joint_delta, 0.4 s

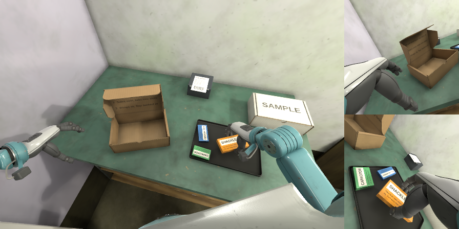R joints -21 24 9 131 20 -70 11, 332 -323 66, 1 0 -100, 100 -2 1, 51, tips 15 13 124, 21 79 125, 4 79 125. L joints 1 35 0 115 61 -60 -2, 435 236 135, 8 -42 -91, -92 31 -22, 90, tips 15 6 124, 21 -100 126, 4 -99 126. Torso joints 406. Base. Head -15 52. Camera 111 -20 616, 60 -16 -79, -26 -97 0

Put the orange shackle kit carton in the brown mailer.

R613423367553344370568485t501511499i500493499m500496499 Lt500500500i500500500m500500500 B500500500
